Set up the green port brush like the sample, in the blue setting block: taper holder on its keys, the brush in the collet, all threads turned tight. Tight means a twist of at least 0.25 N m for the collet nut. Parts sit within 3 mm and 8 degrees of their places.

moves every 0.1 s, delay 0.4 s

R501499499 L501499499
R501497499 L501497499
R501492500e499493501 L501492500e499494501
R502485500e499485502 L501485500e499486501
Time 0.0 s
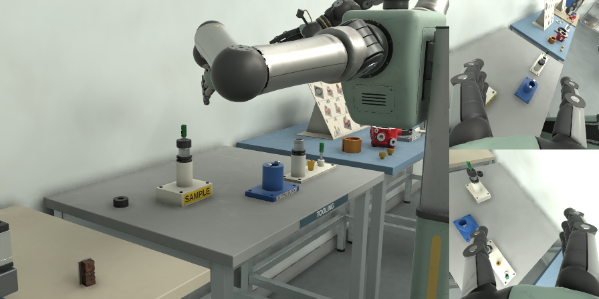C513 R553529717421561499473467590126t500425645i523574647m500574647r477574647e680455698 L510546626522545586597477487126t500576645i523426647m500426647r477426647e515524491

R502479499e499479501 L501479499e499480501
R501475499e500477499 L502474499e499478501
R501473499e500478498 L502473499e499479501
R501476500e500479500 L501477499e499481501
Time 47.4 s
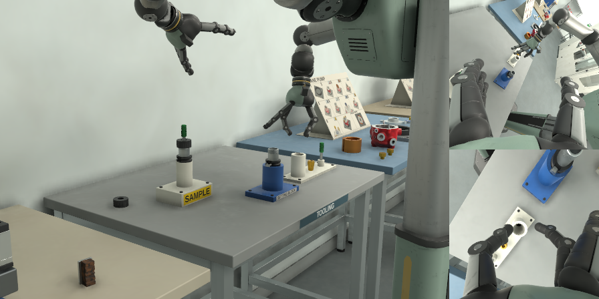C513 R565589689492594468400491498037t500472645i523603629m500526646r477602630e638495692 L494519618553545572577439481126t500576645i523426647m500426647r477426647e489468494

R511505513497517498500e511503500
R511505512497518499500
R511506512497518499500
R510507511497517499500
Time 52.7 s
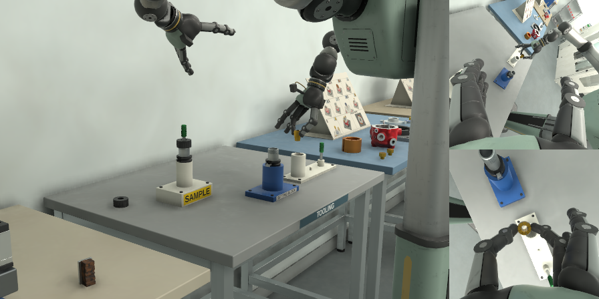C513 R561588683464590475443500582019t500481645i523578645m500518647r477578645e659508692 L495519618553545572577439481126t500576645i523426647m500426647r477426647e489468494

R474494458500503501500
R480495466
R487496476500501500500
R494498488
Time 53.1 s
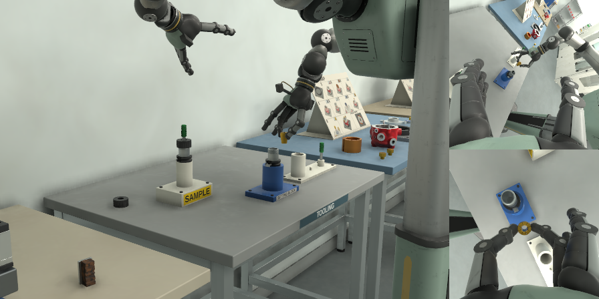C513 R549586663463590476446500584019t500481645i523578645m500518647r477578645e648511691 L494519618553545572577439481126t500576645i523426647m500426647r477426647e489468494

hold
hold
hold
R503502500501500501500
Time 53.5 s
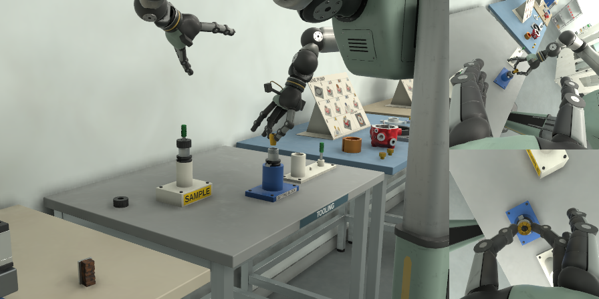C513 R542584652462590477448500585019t500481645i523578645m500518647r477578645e640514689 L494519618553545572577439481126t500576645i523426647m500426647r477426647e489468494

R505506501503500502500
R505509501
R503510500
R502511500e499504498
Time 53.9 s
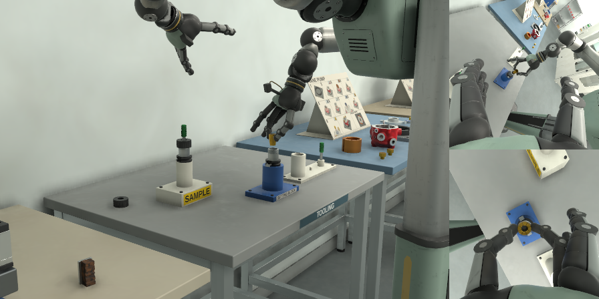C513 R542585652462590477448499585019t500481645i523578645m500518647r477578645e640514689 L495519618553545572577440481126t500576645i523426647m500426647r477426647e489468494

R501510500e499502499
R501506500
hold
hold
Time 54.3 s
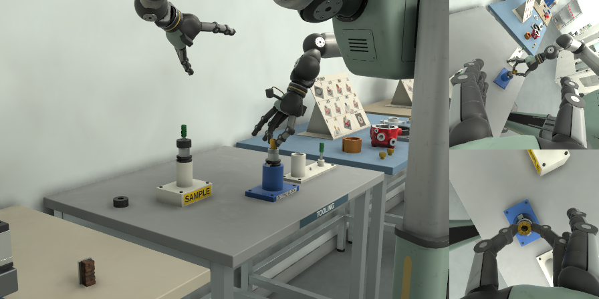C513 R543590652461590479448497585019t500481645i523578645m500518647r477578645e642516688 L495519618553545572577440481126t500576645i523426647m500426647r477426647e489468494

hold
hold
Rt500503499m500495498
R501499500500499500500t500499500m500499500
Rm500501500
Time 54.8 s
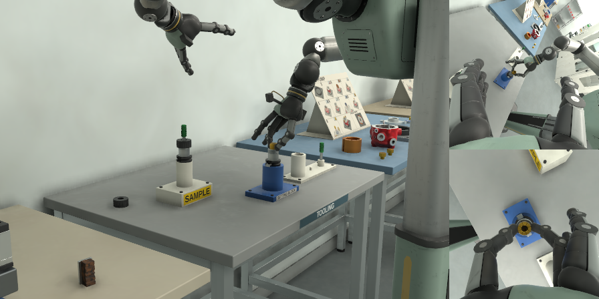C513 R543591652461590479448497585019t500481645i523578645m500518647r477578645e642517688 L495519618553545572577440481126t500576645i523426647m500426647r477426647e489468494

R501499499500501500500t500499500
Rt500499500m500501500
Rt500499500m500501500
R502499500t500495500i500509495m500504500r500509495
Rt500493500i500514492m500507500r500515491
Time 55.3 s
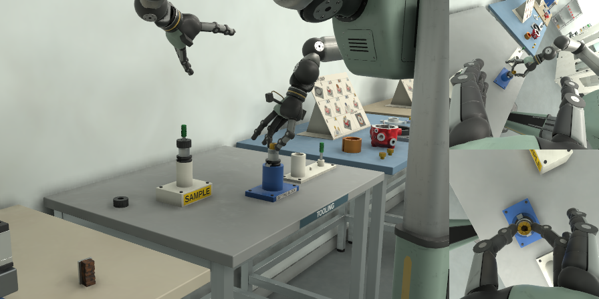C513 R543591652461590479448497585022t500480645i523578645m500520647r477578645e642517688 L494519618553545572577440481126t500576645i523426647m500426647r477426647e489468494

Ri500517490r500517490
Ri500513491r500516489
Ri500511492r500511492
R502497500i500508494
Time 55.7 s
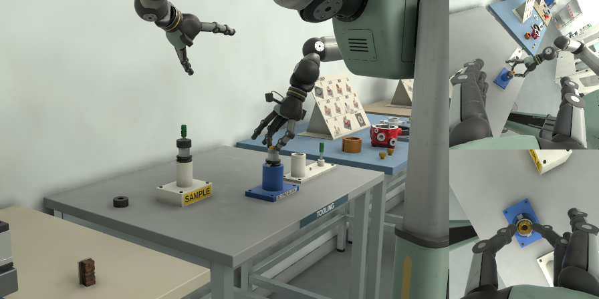C513 R543591652461590479448497585029t500476645i523584642m500523647r477585642e642517688 L495519618553545572577440481126t500576645i523426647m500426647r477426647e489468494

R506489503499500500500t500499500r500504497
R511480507498501500500i500503498
R519481517498505501500
R527488526498509503500
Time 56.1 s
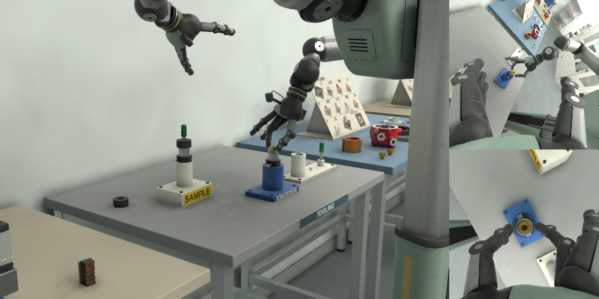C513 R543591652461590479448497585036t500473645i523600632m500527647r477601631e642516688 L495519618553545572577439481126t500576645i523426647m500426647r477426647e489468494

R532497533498512505500i500501499
R533503537498514506500e553501497
R533506537499515507500i500502498e552500493
R532506536499515507500
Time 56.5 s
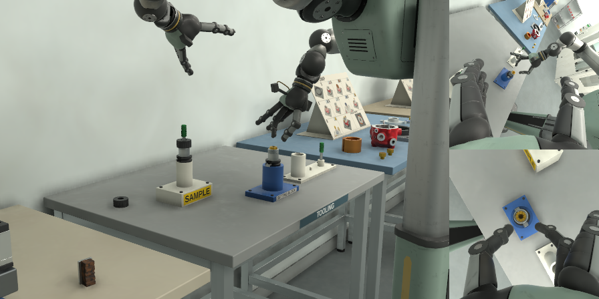C513 R550584660458588480455499589037t500472645i523601630m500527647r477602629e653514690 L494519618553545572577439481126t500576645i523426647m500426647r477426647e489468494

R533507536499515507500
R533507537499515507500
R533507537499515507500
R533508537499515507500
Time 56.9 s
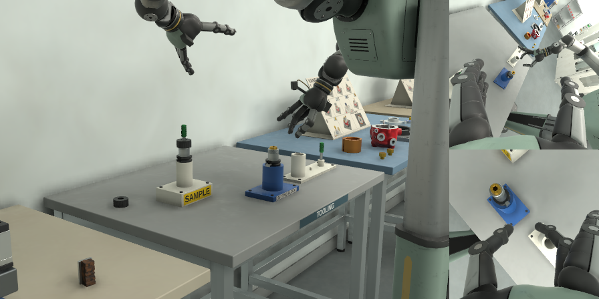C513 R564586677446583488476498597037t500472645i523601631m500527647r477602630e676514688 L495519618553546572577440481126t500576645i523426647m500426647r477426647e489468494

R533510537499516507500e531495485
R532511536499515507500t500502500i500502498m500497500
R532513535500513506500m500497499
R532515534501512505500t500505499i500500499m500492498r500499501
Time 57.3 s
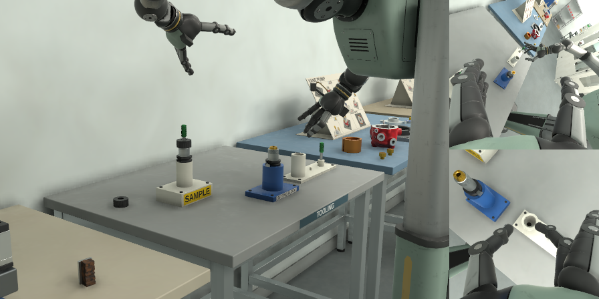C513 R575589692437578499496498600037t500472645i523601631m500527647r477602630e691514683 L495519618553545572577440481126t500576645i523426647m500426647r477426647e489468494

R531516534501511504500t500502500i500502498m500498500r500500499
R528516531501509504500m500499500
R524515525501508503500t500504499i500502498m500495499r500499500
R516511517501506503500t500501500i500504497m500499500r500503498
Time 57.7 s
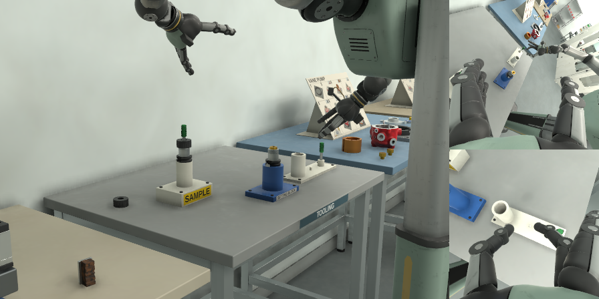C513 R590595710431571514519500598032t500474645i523600632m500523646r477602630e705513675 L495519618553546572577440481126t500576645i523426647m500426647r477426647e489468494

R509505509m500501500
Rr500504496
Rr500504496
hold
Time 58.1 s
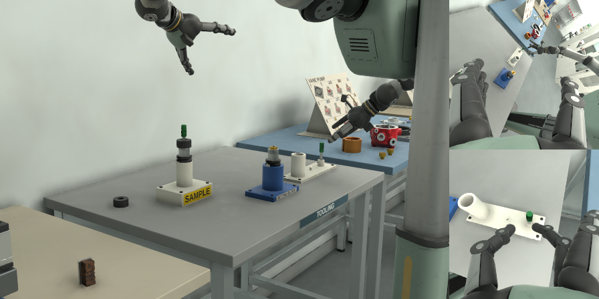C513 R600602722430568522531500595025t500477644i523599633m500519646r477598633e707514673 L495519618553546572577440481126t500576645i523426647m500426647r477426647e489468494

Rr500502498
hold
hold
R499499499
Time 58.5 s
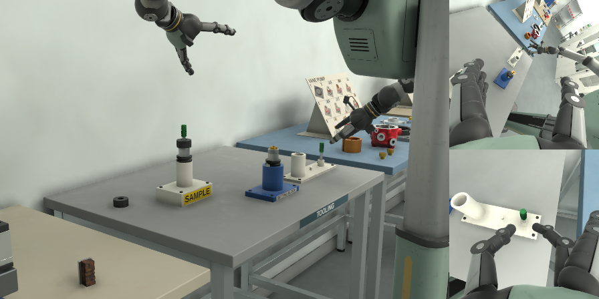C513 R601602723430567523531500595028t500476645i523603629m500522646r477599633e708514673 L495519618553546572577440481126t500576645i523426647m500426647r477426647e489468494

Rr500503498
hold
Rr500504496
Rr500503497
R498503501t500503500m500497500
R492509503t500501500m500498500
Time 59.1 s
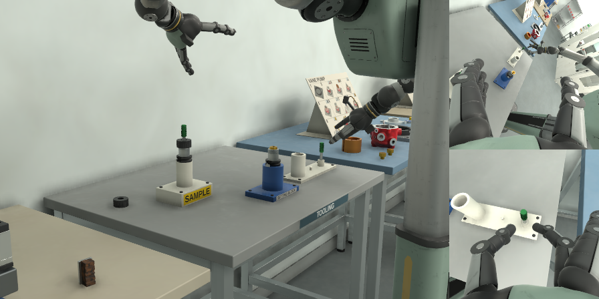C513 R600602723430568523531500595028t500476645i523603629m500522646r477599632e707514673 L495519618553546572577440481126t500576645i523426647m500426647r477426647e489468494

R487512504t500505499i500497503m500493498r500497502e484509508
R486512504t500502500i500500499m500499500r500501500
R488512504t500501500i500500499m500499500
R489512503t500504499i500499501m500496499r500499501
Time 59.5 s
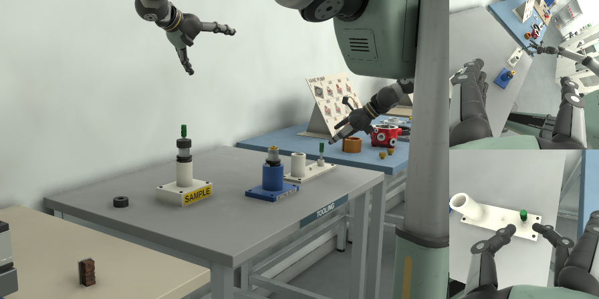C513 R599604724430567523531500595025t500478645i523603629m500521646r477602629e705516673 L495519618553546572577440481126t500576645i523426647m500426647r477426647e489468494

R492508502t500499501i500502498m500502501r500501500
R497502501t500503499m500497499r500499501
Rt500500501m500502501r500501499
Rt500502500m500498500
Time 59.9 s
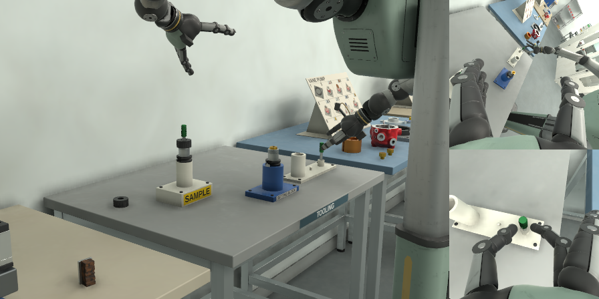C513 R593610726430568523531500595021t500480644i523599632m500518646r477602629e699520676 L495519618553546572577440481126t500576645i523426647m500426647r477426647e489468494

Rt500504499i500500499m500494499r500496504
Rt500502500i500504497m500499501r500501499
Rt500504500m500497501
Rt500499500m500501500r500502498
Rt500504499i500502498m500494498r500499501
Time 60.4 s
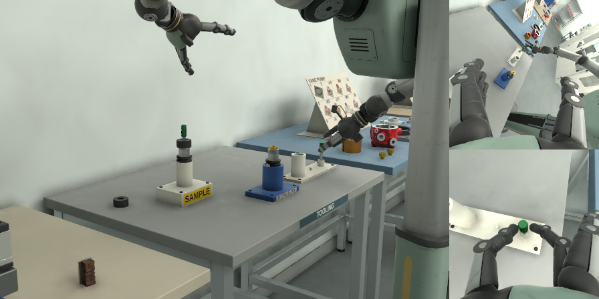C513 R592611726430567523531500595018t500481645i523599632m500517646r477602630e698521676 L495519618553546572577440481126t500576645i523426647m500426647r477426647e489468494

Rt500505498i500497502m500491496r500494505
Ri500494505
Rt500505498i500494505r500494505
Ri500495503m500493498r500494505
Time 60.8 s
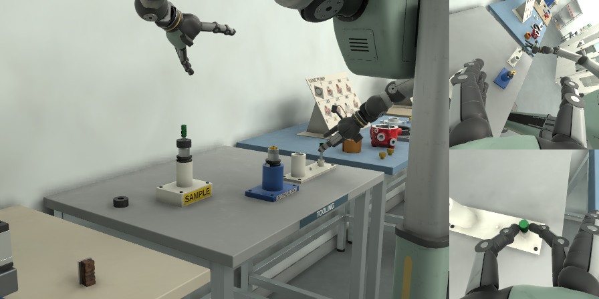C513 R592611726430568523531500595014t500483645i523600632m500515647r477602629e698521676 L495519618553546572577440481126t500576645i523426647m500426647r477426647e489468494

Ri500496503r500493505
R501498499i500497502r500493505
R501488499i500495503m500492497r500493504
R501475499i500498501r500494504
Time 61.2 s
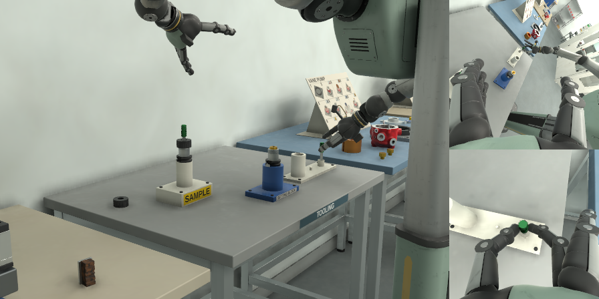C513 R592611726430568523531500595012t500484644i523593637m500513645r477596635e698521676 L495519618553546572577440481126t500576645i523426647m500426647r477426647e489468494

R500463498i500498501r500495503
R497456494i500497502r500495503
R491456486500497500500i500496502r500498501
R485462477500493500500
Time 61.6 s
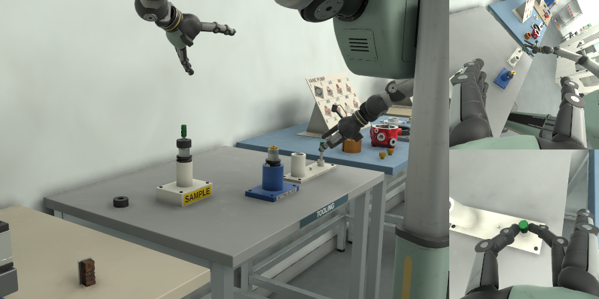C513 R592607726430567523531500595011t500484644i523587641m500513646r477588640e700519676 L495519618553546572577440481126t500576645i523426647m500426647r477426647e489468494

R479471469500491500500r500499500e497490506
R475482464500489500500i500498501r500498501
R473486461500488500500i500497501r500498501
R473489460499488500500r500497501
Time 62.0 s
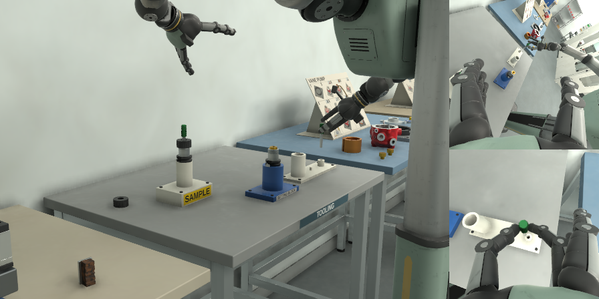C513 R589589722429567521529500596011t500484644i523584643m500513646r477583643e704512676 L495519618553546572577440481126t500576645i523426647m500426647r477426647e489468494

R473489460499489500500
R473489460500489500500i500497501
R473489460500489500500r500498501e480503510
R473490461500489500500e478503511
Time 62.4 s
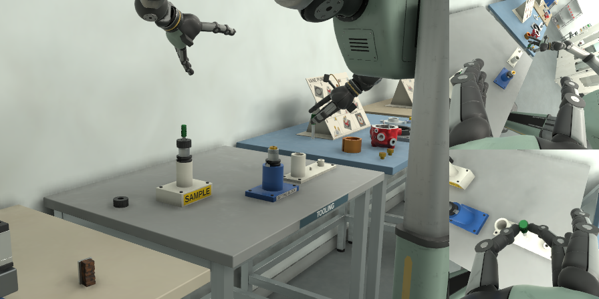C513 R578581705427568509513500599011t500484644i523581644m500513646r477582644e700511679 L495519618553546572577440481126t500576645i523426647m500426647r477426647e489468494

R473490460500488500500e475505510
R474492460500489500500e473507509
R473493460500490501500e471508508
R474496460499491500500e469509507
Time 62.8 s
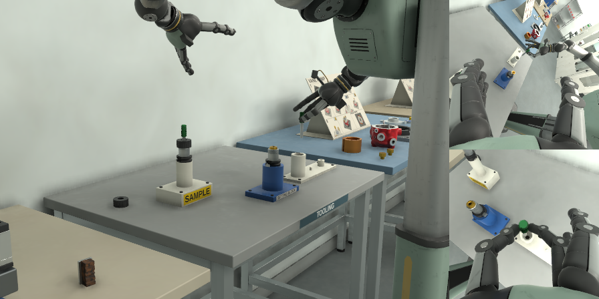C513 R566577687427568497496500600011t500484644i523578645m500513646r477579645e691513683 L495519618553546572577440481126t500576645i523426647m500426647r477426647e489468494

R474497460500493500500e467509506
R475499462500494500500
R480500468500495500500
R486500478500497500500
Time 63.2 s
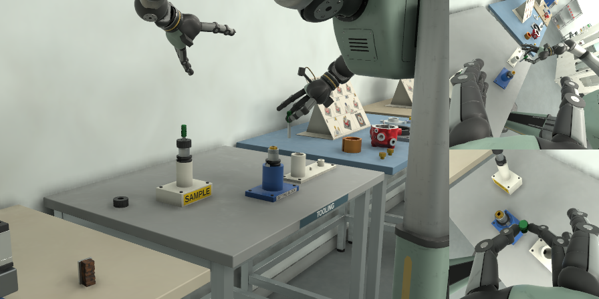C513 R554574669428568485480500598011t500484644i523578645m500513646r477578645e679517686 L495519618553546572577439481126t500576645i523426647m500426647r477426647e489468494

R494500488
hold
hold
R502499500
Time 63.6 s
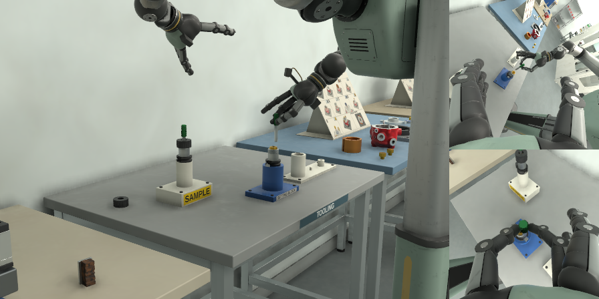C513 R543574654430568479471500596011t500484644i523578645m500513646r477578645e667521687 L494519618553545572577439481126t500576645i523426647m500426647r477426647e489468494

hold
hold
R502501500501500501500
R504503500501500502500
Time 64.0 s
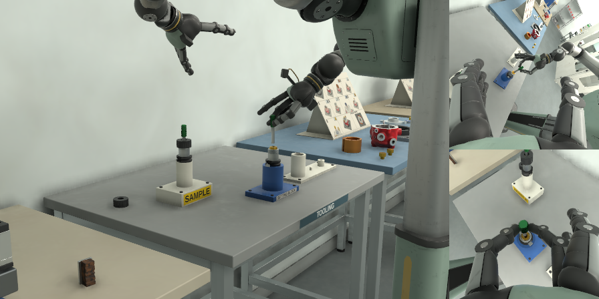C513 R543574652430568478471500596011t500484644i523578645m500513646r477578645e666521687 L495519618553546572577440481126t500576645i523426647m500426647r477426647e489468494

R504504500501500502500
R503503500
R502504500
R501504500
